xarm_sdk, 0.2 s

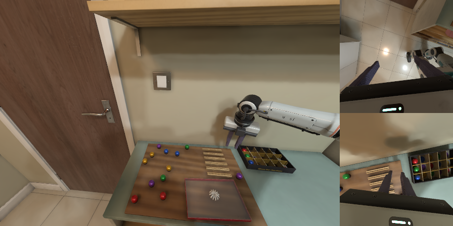R 440 -490 92, 13 -14 -98, -72 -69 0, 30. L 271 400 196, 0 0 -100, 0 -100 0, 128. Base. Head -21 30. Camera 155 -33 531, 81 -31 -50, -36 -93 0
right.set_servo_cartesian([440.5, -489.6, 91.6, 179.8, -11.0, -46.4])
right.set_gripper_position(202)
left.set_servo_cartesian([270.8, 399.5, 196.0, -180.0, 0.0, 0.1])
left.set_gripper_position(850)
base.move(0.0, 0.0, 0.0)
head.move(-21.0, 29.9)

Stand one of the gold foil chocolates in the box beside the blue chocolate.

right.set_servo_cartesian([446.9, -436.4, 91.1, 180.0, -8.9, -48.2])
left.set_servo_cartesian([270.6, 399.6, 195.8, -180.0, 0.0, 0.1])
head.move(-20.9, 30.0)
